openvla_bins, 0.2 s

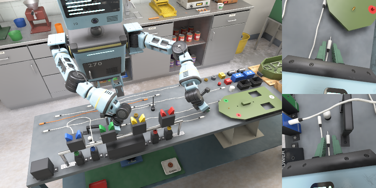R -210 238 1112, -57 70 42, -29 -65 70, 20. L 417 96 1237, 60 42 68, 34 64 -69, 18. Base. Camera 952, -3 -72 -69

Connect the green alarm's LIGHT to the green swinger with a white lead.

128 129 129 128 128 128 45 128 129 129 128 128 128 42 128 128 128
